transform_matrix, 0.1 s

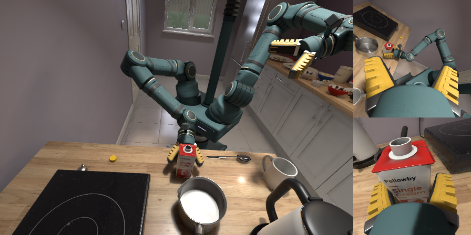R 488 223 54, 71 63 -31, 66 -75 0, 76. L 239 315 409, 61 -65 -45, -56 -76 33, 87. Camera 807 422 511, -63 -52 -58, -69 72 10
right matrix: 0.234 0.664 0.710 0.488 0.204 -0.748 0.632 0.223 0.951 -0.003 -0.310 0.054; gripper: 0.076
left matrix: 0.558 -0.558 0.614 0.239 -0.052 -0.762 -0.646 0.315 0.828 0.329 -0.454 0.409; gripper: 0.087

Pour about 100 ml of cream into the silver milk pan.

right matrix: 0.234 0.664 0.710 0.488 0.204 -0.748 0.632 0.223 0.950 -0.003 -0.311 0.054; gripper: 0.075
left matrix: 0.558 -0.559 0.613 0.239 -0.052 -0.761 -0.646 0.315 0.828 0.329 -0.454 0.409
